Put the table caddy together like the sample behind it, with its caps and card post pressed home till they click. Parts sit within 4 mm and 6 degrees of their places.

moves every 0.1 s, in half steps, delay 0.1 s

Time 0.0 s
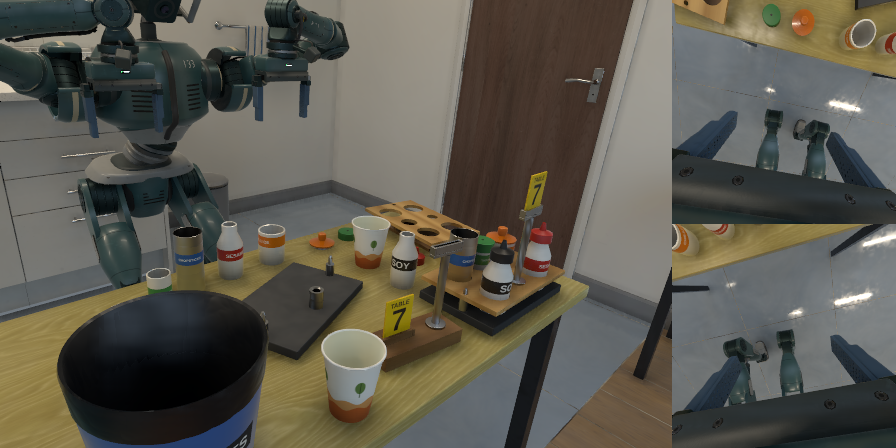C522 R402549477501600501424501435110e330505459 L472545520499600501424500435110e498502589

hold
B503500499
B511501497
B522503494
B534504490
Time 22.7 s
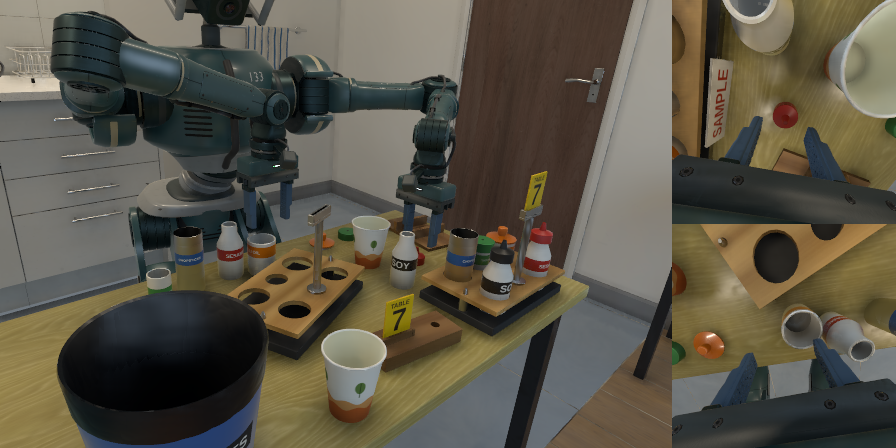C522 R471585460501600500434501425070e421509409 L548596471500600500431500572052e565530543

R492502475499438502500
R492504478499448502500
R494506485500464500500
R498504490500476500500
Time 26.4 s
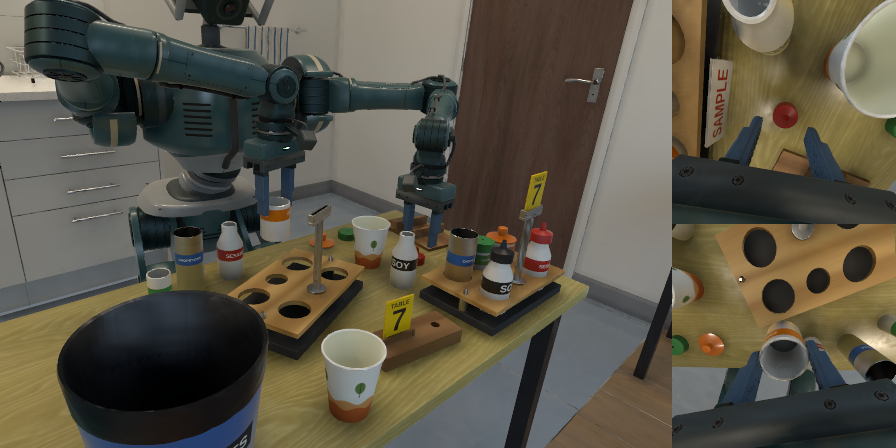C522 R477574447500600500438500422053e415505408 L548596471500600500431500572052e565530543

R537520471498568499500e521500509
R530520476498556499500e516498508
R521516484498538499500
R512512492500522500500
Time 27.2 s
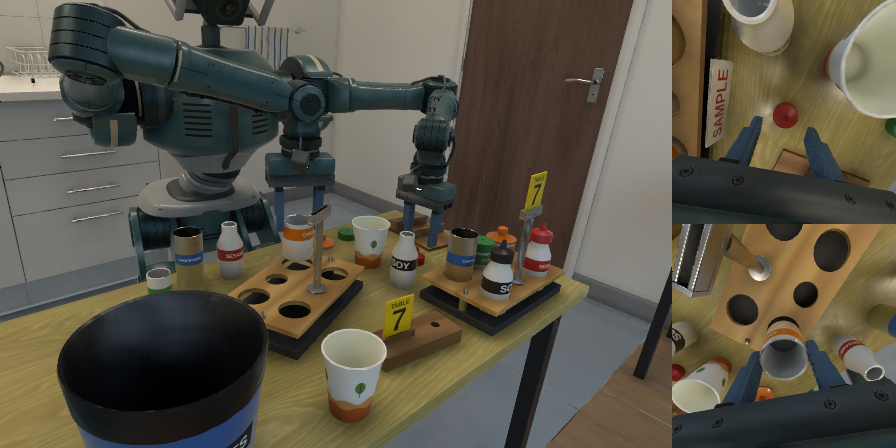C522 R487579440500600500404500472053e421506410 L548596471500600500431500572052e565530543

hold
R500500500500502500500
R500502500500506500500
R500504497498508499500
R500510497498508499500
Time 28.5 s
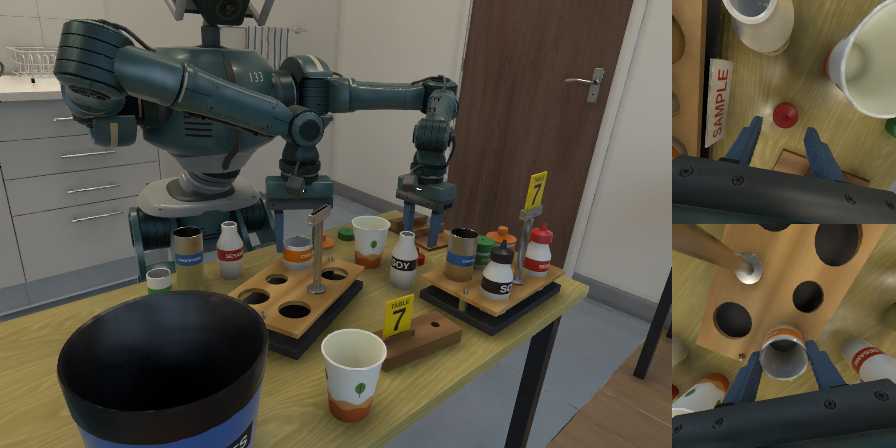C522 R487590439500600500402500478053e423510409 L548596471500600500431500572052e565530543

hold
hold
hold
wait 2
R500488500 L498504499
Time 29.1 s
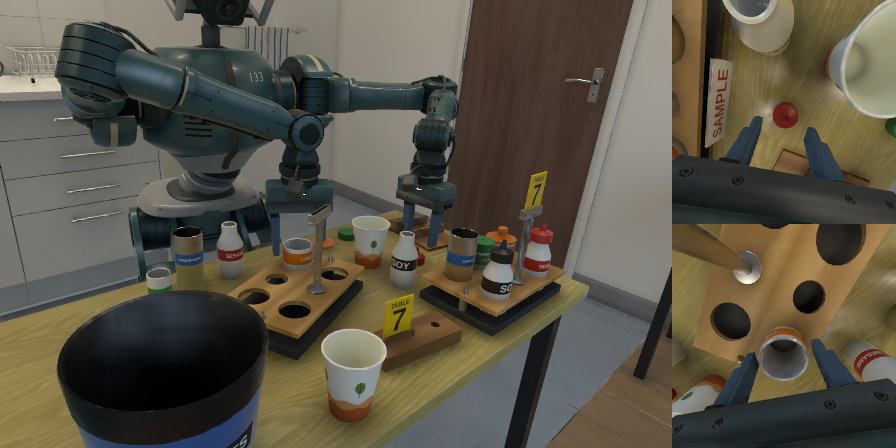C522 R487591439500600500402500478066e423511409 L548596471500600500431500572052e565530543

R498474499 L498510499
R492460494 L497522500500502500500
R480450486 L497534500
R460452467e445470488 L497540500
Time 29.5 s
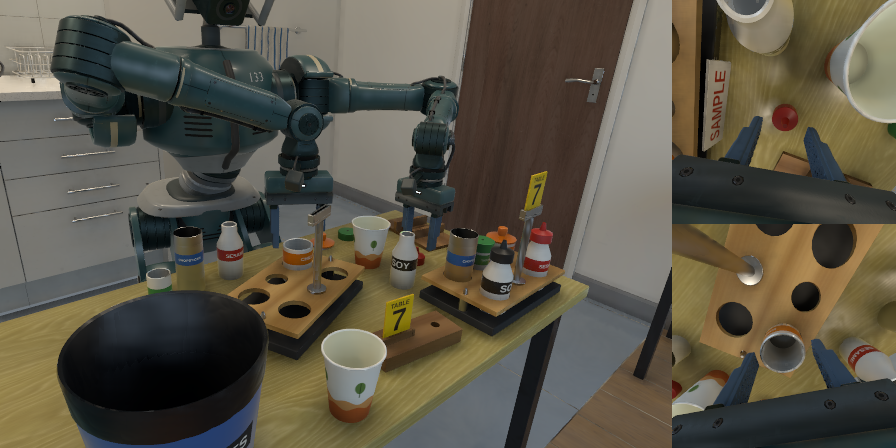C522 R487585439500600500402500478066e421509409 L548598471500600500431500573052e565531543

R438462449 L500540500
R419478432 L500530500
R406490422 L500516500500500500472
R399494416502500501500e379508483 L500506500
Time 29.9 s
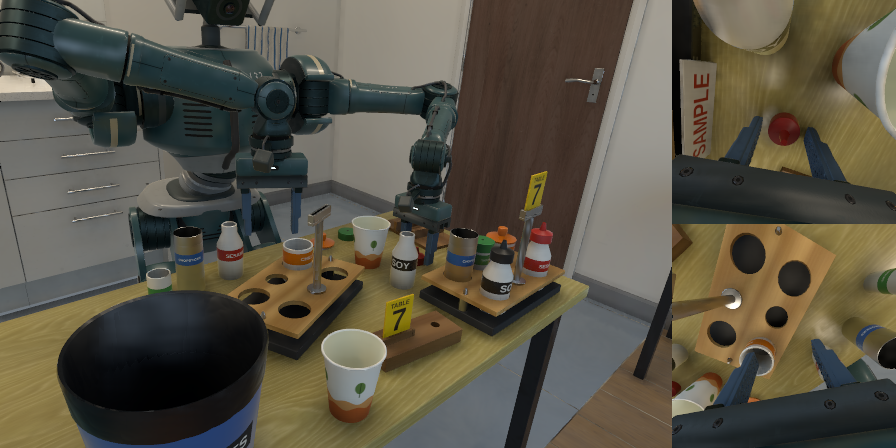C522 R474577428501600500402501478066e405504405 L548606471500600500432500573052e565533541

R399496416e380510494
R399498416e381516502
R400498417e387520510 L500500500
R410496427e406520516
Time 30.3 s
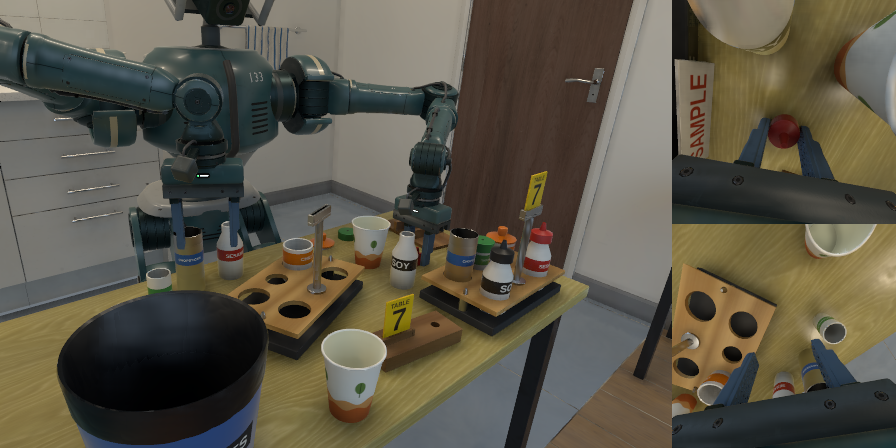C522 R452576410501600500402501478066e378507403 L548607471500600500432500573034e565534541

R422496438e423520517
R445498454e450514513
R467500470e472508508
R486500486e489502504
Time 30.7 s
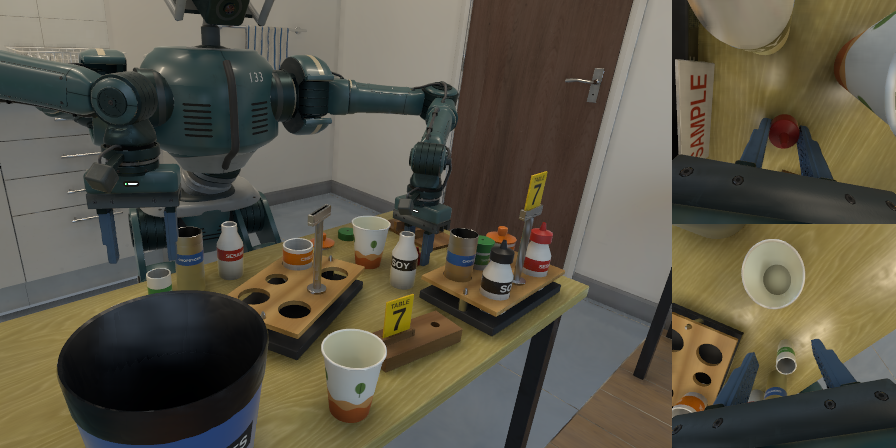C522 R435576397501600500402501478066e361511406 L548607471500600500432500573033e565534541

R495500496500500500500
hold
hold
L500490500
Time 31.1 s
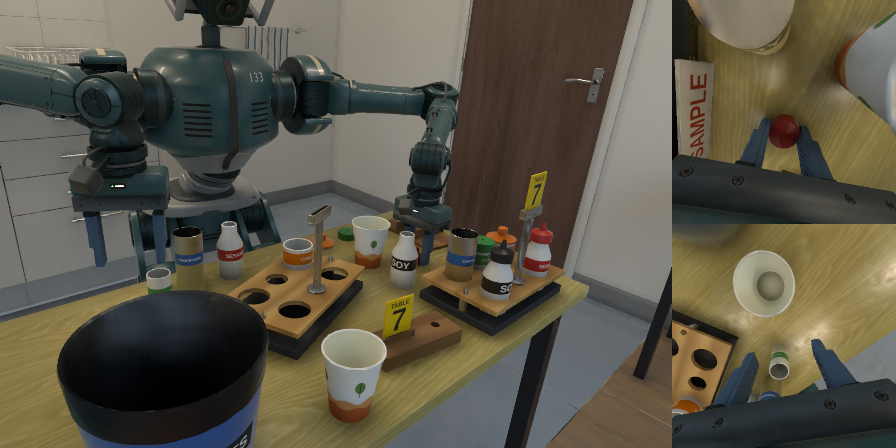C522 R433576395501600500402501478066e359512407 L548607471500600500432500573033e565534541

L500474500
L500450500
L499432502
L493418499e497470503
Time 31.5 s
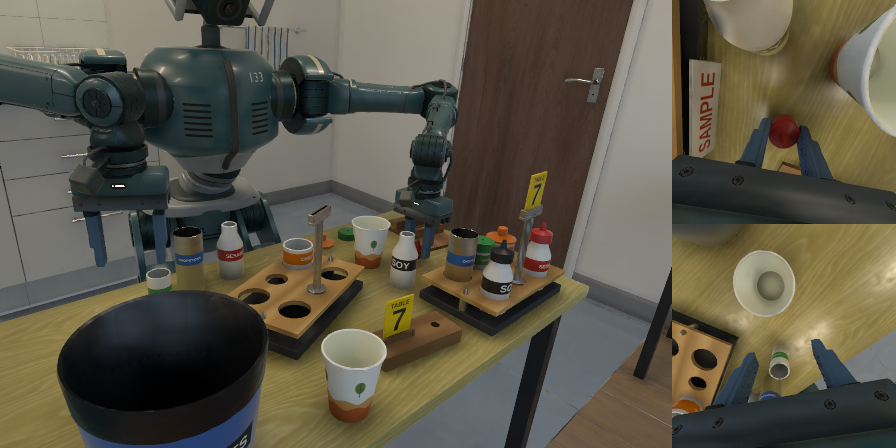C522 R433576395501600500402501478066e359512407 L548601471500600500432500573033e565532542

L483412496
L459418490502502501500
L435436485502504501500
L407454477500506500500
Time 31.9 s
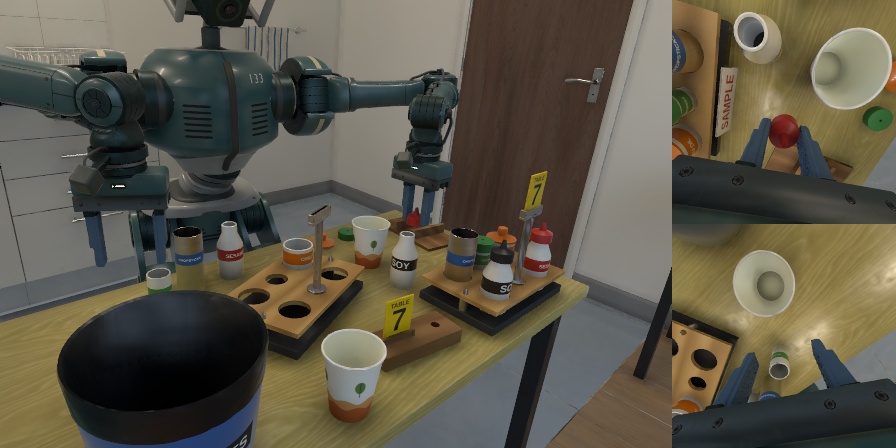C522 R433576395501600500402501478066e359512407 L543583470500600500432500573033e565526542

L387468473500506500500
R500500500 L377480470500506500500
L375488469502506501500e480470390
L372494469500508503500e470470386
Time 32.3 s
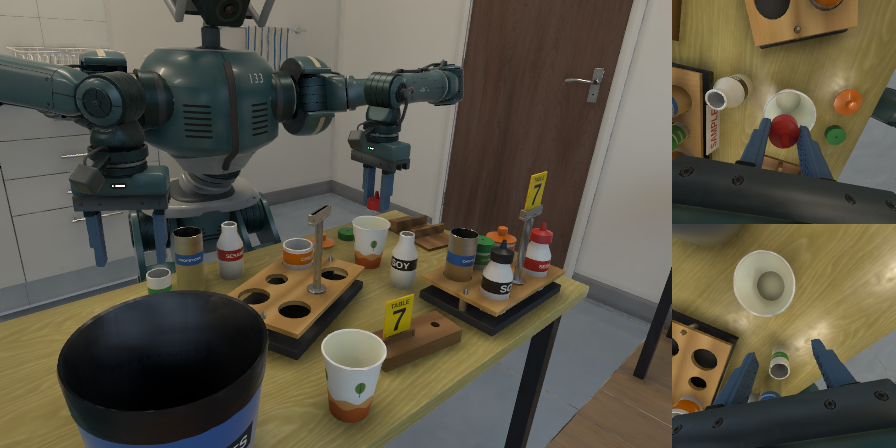C522 R433576395501600500402501478066e360512407 L520575465501600500435500576033e564521525

L372496469499508502500e460474386
L371498471499506502500e444480380
L371496468500506503500e431482383
R500500500 L372498469500506503500e419482391
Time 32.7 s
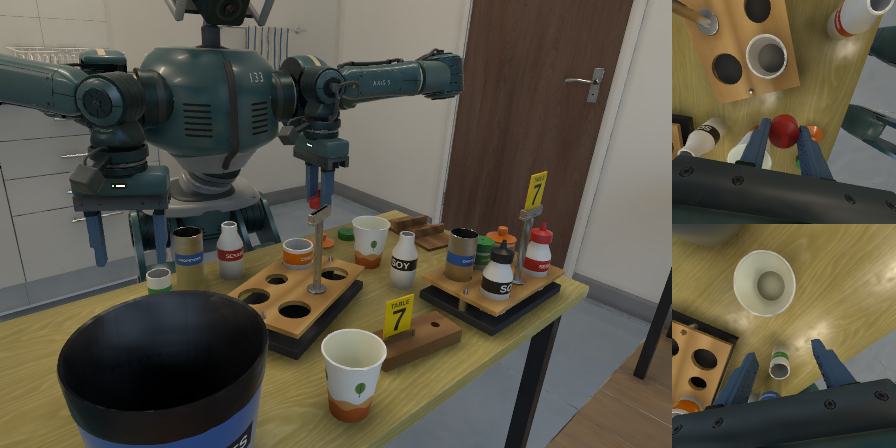C522 R433575395501600500402501478066e360512407 L493574458501600501440500580033e554515499

L375498469499506502500
L385496472499506502500
L403496476499506502500
L432498482499504502500
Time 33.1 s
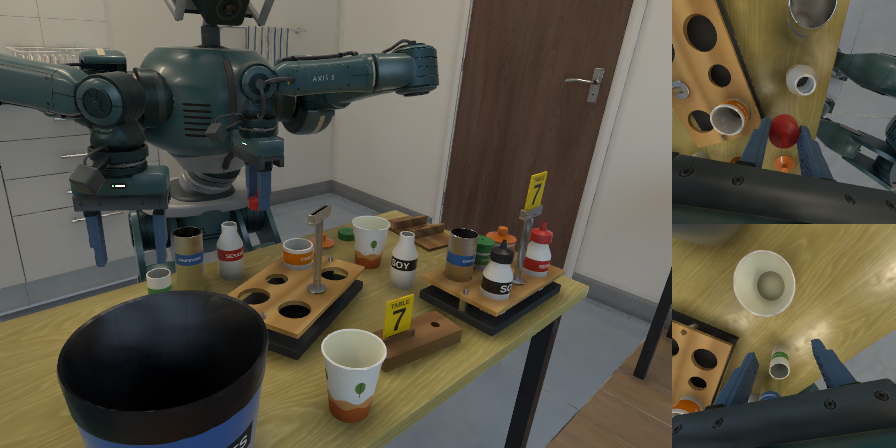C522 R433575395501600500402501478066e360512407 L466573452500600501443499582033e536512477

L458500488
L480500493
hold
hold
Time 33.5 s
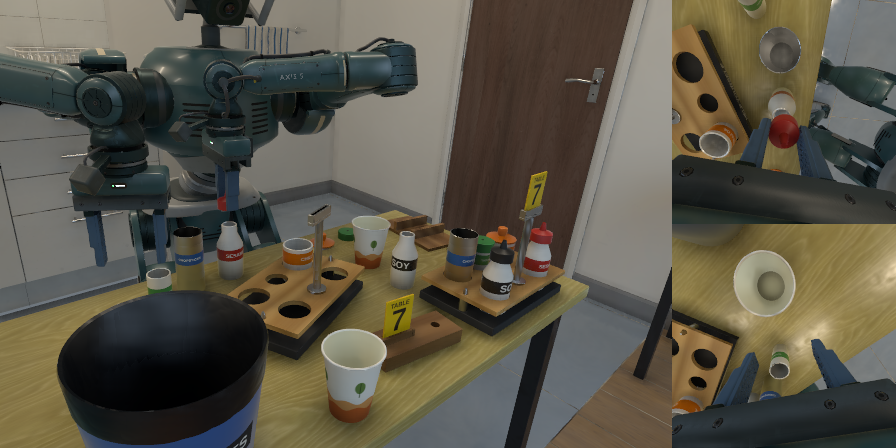C522 R433575395501600500402501478066e360512407 L455573449500600500445500583033e526512470

L503500500500502500500
hold
hold
L501502498
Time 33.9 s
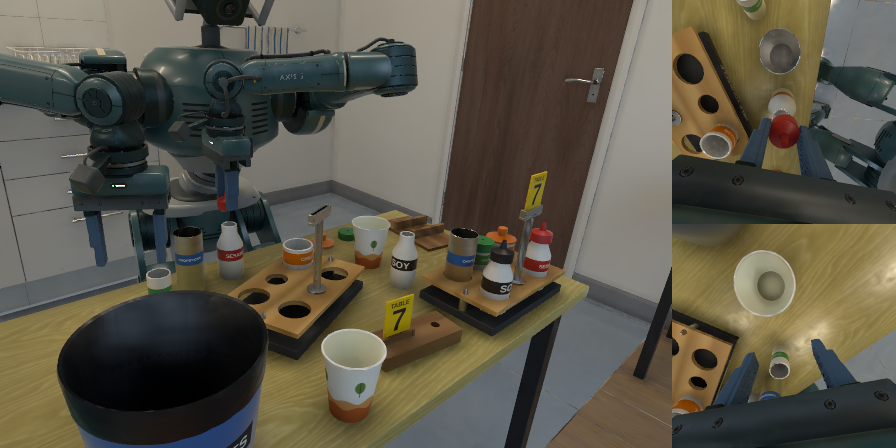C522 R433575395501600500402501478066e360512407 L455573449500600500446500584033e527512470

L503504497
L503514497
L504522498
L503530500
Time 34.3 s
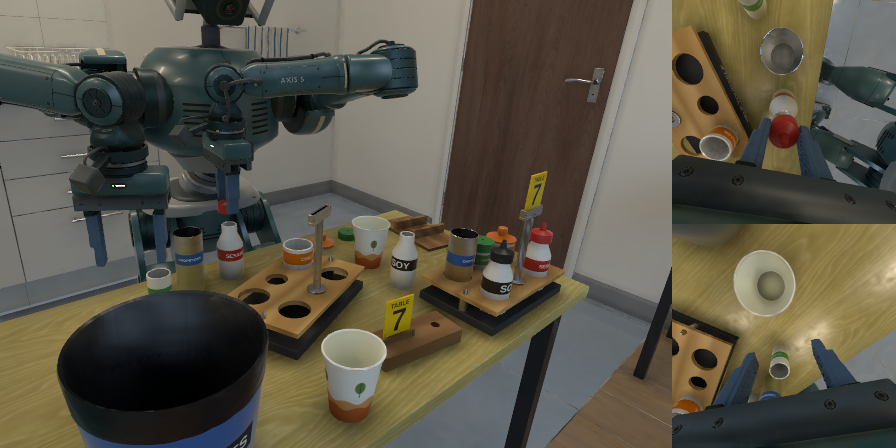C522 R433575395501600500402501478066e360512407 L456575448500600500445499584033e527513470

L501536498
L500534500
L500528500
L501524498e497506497
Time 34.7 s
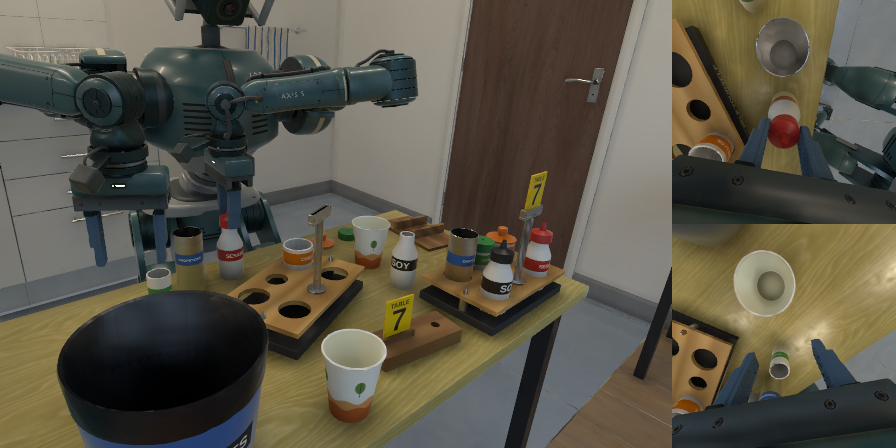C522 R433575395501600500402501478066e360512407 L456582448500600501445499584034e527516469

L500522500
L500520500
L500522500
L501522498
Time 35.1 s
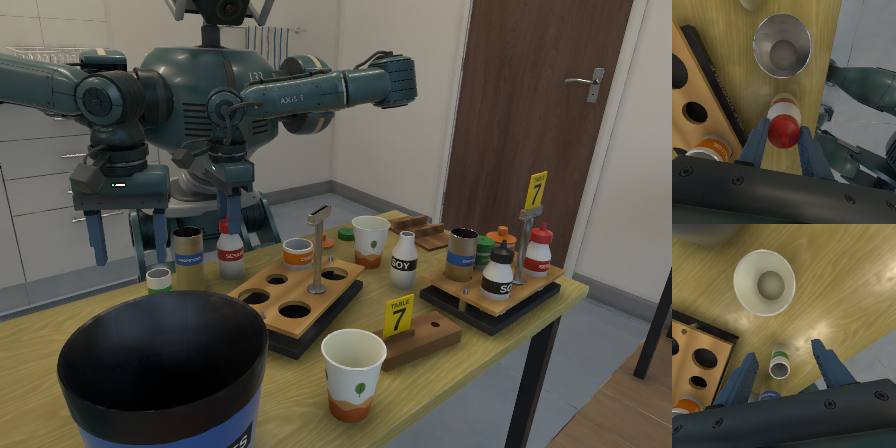C522 R433575395501600500402501478066e360512407 L456584448500600500445500584035e527517469

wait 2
L503512500
L504498498
L511470496501498498500
L522436492500496500500
L536414488500492500500
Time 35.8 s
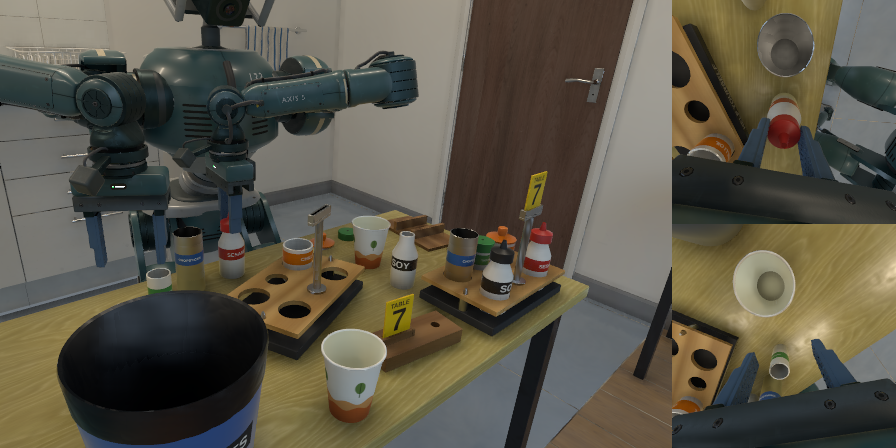C522 R433576395501600500402501478066e360512407 L457582448500600501445499584035e527516470

L550408484500488500500e532454537
L565414478500486500500
L580426473500484500500
L592448467500480500500
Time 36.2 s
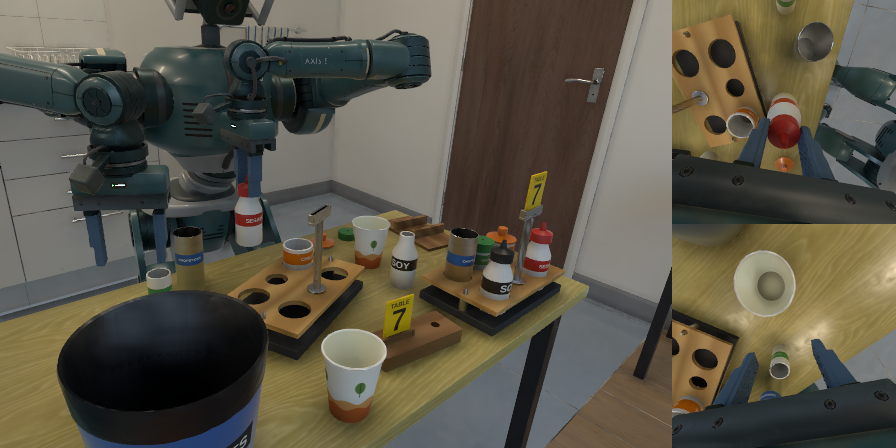C522 R433575395501600500402501478066e360512407 L468563444500600500438500579035e534507477

L600468464501478498500
L606484463501478498500
L603500466500478500500e535508537
L590520470498480499500
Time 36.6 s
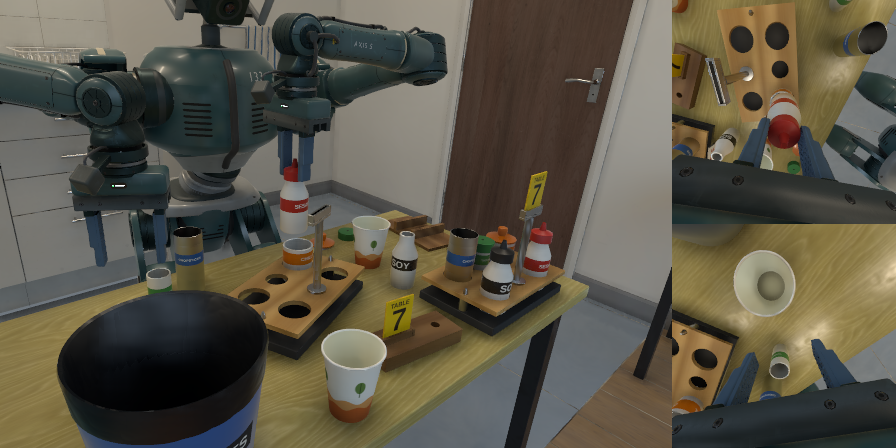C522 R433575395501600500402501478066e360512407 L489555437500600501427499568035e544507487

L567534475498486499500
L538546485500492500500
L519550493500496500500
L507542498
